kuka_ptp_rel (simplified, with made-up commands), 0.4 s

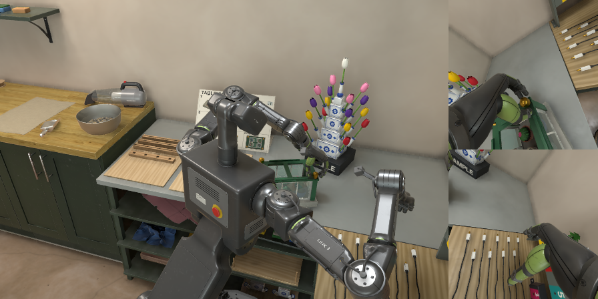R joints 91 104 -62 127 -88 79 -156, 333 -420 254, 0 0 -100, 100 0 0, 96, tips 15 -12 123, 21 106 124, 4 106 125, -13 107 122, -28 104 102. L joints 110 18 -106 106 74 -53 59, 456 -63 167, 0 0 -100, -78 63 0, 28, tips 15 -25 125, 24 -68 125, 6 -68 125, -10 -40 65, -22 -39 59. Torso joints 366. Base. Camera -652 -739 1065, 57 63 -53, 74 -67 -1

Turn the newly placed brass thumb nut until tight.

R: PTP_REL {A1 -0.06, A2 0.14, A3 -0.18, A4 0.09, A5 -0.07, A6 -0.25, A7 -0.03}
L: PTP_REL {A1 0.78, A2 -13.25, A3 1.12, A4 -5.37, A5 -0.42, A6 -29.13, A7 45.60}
L: GRIP(28.5)
SET_torso({t1 1.1})
